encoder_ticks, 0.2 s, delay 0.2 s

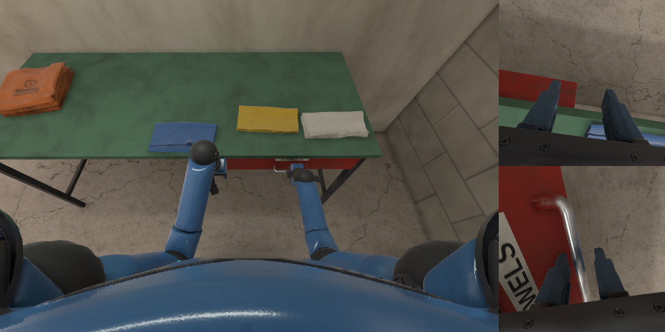R joints -1 2 79 0 -46 -89, 564 -211 710, 57 0 -82, -82 0 -57, 33. L joints -16 2 121 -3 -111 15, 450 124 901, 21 0 -98, -1 100 0, 54. Torso joints 677. Base. Head 0 60. Camera 96 0 1586, 50 0 -87, 0 -100 0
2041,2070,2948,2044,1522,1031,33,1869,2071,3420,2009,783,2213,54,677,0,0,2048,2047,2733

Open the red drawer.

2041,2072,2944,2044,1524,1031,0,1869,2071,3420,2009,783,2213,54,677,0,0,2048,2047,2733
